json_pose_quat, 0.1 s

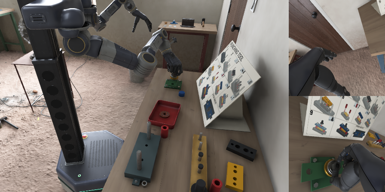R 562 -40 889, 0 0 -100, 54 -84 0, 9, tips 18 30 106, 18 63 109, 7 45 63, -10 43 56, -22 41 51. L 425 337 1052, 0 0 -100, -100 0 0, 96, tips 15 12 123, 21 -106 124, 4 -106 125, -13 -107 122, -28 -104 102. Base. Camera 227 -1031 1425, 13 82 -55, 99 -15 0
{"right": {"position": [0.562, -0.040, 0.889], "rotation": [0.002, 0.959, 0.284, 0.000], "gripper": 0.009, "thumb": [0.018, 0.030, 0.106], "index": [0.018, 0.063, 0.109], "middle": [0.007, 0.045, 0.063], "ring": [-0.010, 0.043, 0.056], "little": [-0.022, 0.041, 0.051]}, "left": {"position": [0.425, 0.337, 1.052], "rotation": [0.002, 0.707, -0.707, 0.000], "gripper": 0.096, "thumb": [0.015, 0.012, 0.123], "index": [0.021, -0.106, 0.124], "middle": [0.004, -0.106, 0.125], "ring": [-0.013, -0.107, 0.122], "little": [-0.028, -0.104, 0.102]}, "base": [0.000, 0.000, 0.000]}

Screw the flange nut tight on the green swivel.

{"right": {"position": [0.564, -0.039, 0.889], "rotation": [-0.001, 0.911, 0.412, -0.001], "gripper": 0.011, "thumb": [0.018, 0.028, 0.107], "index": [0.018, 0.065, 0.109], "ring": [-0.010, 0.042, 0.056], "little": [-0.022, 0.042, 0.051]}, "left": {"position": [0.426, 0.338, 1.052], "rotation": [0.001, 0.707, -0.707, -0.001]}}
